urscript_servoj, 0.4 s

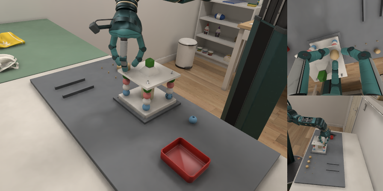R joints -25 24 77 35 -82 119, 476 251 156, -1 -1 -100, -6 -100 1, 36, tips 0 -26 152, 23 13 152, -23 13 152. Torso joints 836. Base. Camera 425 835 429, -1 -83 -56, -100 -2 5
servoj([-0.4334, 0.4172, 1.3417, 0.6063, -1.4246, 2.0780])
rq_move(192)
set_thumb([0.000, -0.026, 0.152])
set_index([0.023, 0.013, 0.152])
set_middle([-0.023, 0.013, 0.152])
set_torso([0.836])
set_base([0.000, 0.000, 0.0000])

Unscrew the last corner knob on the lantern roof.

servoj([-0.5254, 0.3143, 1.5023, 0.1983, -1.1459, 2.8390])
rq_move(218)
set_thumb([0.000, -0.020, 0.151])
set_index([0.016, 0.009, 0.151])
set_middle([-0.016, 0.010, 0.151])
set_base([0.000, 0.000, 0.0001])
